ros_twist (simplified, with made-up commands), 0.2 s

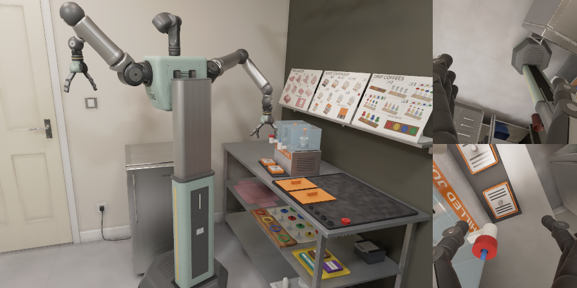R -24 -656 227, -2 -2 -100, 73 68 -3, 99, tips 0 -59 145, 23 102 130, 0 57 147, -23 97 134. L 392 399 564, 0 0 -100, 0 -100 0, 126, tips 0 76 145, 23 -74 147, 0 -74 147, -23 -74 147. Base. Camera -1396 827 728, 76 -59 -27, -61 -80 1

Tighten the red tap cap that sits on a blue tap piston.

right_twist: {linear: {x: -0.004, y: 0.035, z: -0.002}, angular: {x: 0.10, y: -0.05, z: 0.70}}
right_gripper: {position: 0.099}
right_thumb: {thumb_x: 0.000, thumb_y: 0.000, thumb_z: 0.000}
right_index: {index_x: 0.000, index_y: 0.000, index_z: 0.000}
right_middle: {middle_x: 0.000, middle_y: 0.000, middle_z: 0.000}
right_ring: {ring_x: 0.000, ring_y: 0.000, ring_z: 0.000}
left_twist: {linear: {x: 0.000, y: 0.000, z: 0.000}, angular: {x: 0.00, y: 0.00, z: 0.00}}
left_gripper: {position: 0.126}
left_thumb: {thumb_x: 0.000, thumb_y: 0.000, thumb_z: 0.000}
left_index: {index_x: 0.000, index_y: 0.000, index_z: 0.000}
left_middle: {middle_x: 0.000, middle_y: 0.000, middle_z: 0.000}
left_ring: {ring_x: 0.000, ring_y: 0.000, ring_z: 0.000}
cmd_vel: {linear: {x: 0.000, y: 0.000}, angular: {z: 0.00}}
